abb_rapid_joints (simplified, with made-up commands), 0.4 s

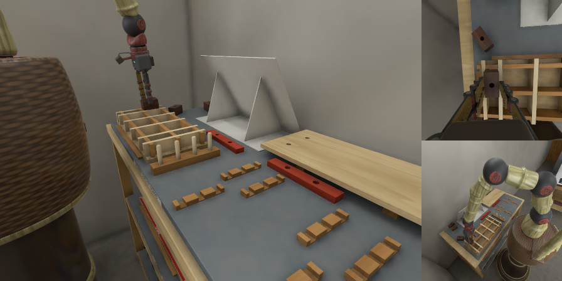R joints -20 19 46 92 9 15 24, 524 196 124, 10 8 -99, -21 -97 -10, 36. Torso joints 411. Base. Camera 40 -690 321, 64 67 -38, 71 -70 -3
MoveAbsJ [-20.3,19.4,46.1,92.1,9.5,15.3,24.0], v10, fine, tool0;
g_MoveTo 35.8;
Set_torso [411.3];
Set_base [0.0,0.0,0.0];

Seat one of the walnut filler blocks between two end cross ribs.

MoveAbsJ [-21.0,22.1,44.1,90.5,4.8,18.9,29.2], v30, fine, tool0;
g_MoveTo 0.0;
Set_base [0.1,0.3,0.0];
